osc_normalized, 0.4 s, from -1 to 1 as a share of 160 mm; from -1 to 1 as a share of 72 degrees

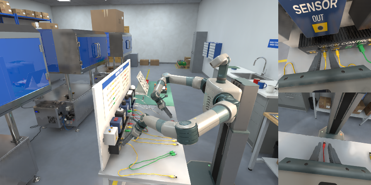R 392 -154 888, -62 0 -79, 1 100 0, 30. L 760 289 888, 62 0 -78, 0 -100 0, 29. Base. Camera 541 1183 1623, 11 -93 -35, -99 -12 0

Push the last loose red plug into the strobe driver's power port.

[-0.100, -0.001, -0.244, 0.002, -0.005, 0.007, 0.53, 0.000, 0.000, 0.000, 0.000, 0.000, 0.000, 0.53, 0.000, 0.000, 0.000]
